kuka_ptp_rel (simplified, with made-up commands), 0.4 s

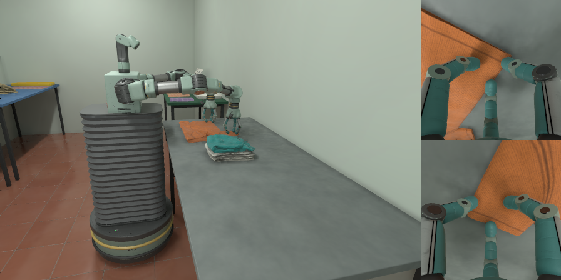R joints 99 11 -123 49 -87 87 67, 651 -138 22, 0 0 -100, -50 87 0, 42, tips 0 -29 147, 25 14 147, -25 14 147. L joints 97 27 -107 80 -109 92 84, 577 162 22, 0 0 -100, 50 87 0, 34, tips 0 25 147, 22 -13 147, -22 -12 147. Torso joints 260. Base. Camera 156 -1557 473, 23 92 -32, 97 -23 2

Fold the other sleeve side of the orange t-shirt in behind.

R: PTP_REL {A1 -0.49, A2 -0.10, A3 0.03, A4 -0.14, A5 -0.08, A6 -0.44, A7 0.23}
R: GRIP(41.8)
L: PTP_REL {A1 -0.54, A2 -0.02, A3 -0.04, A4 -0.16, A5 -0.20, A6 -0.46, A7 0.14}
L: GRIP(34.7)
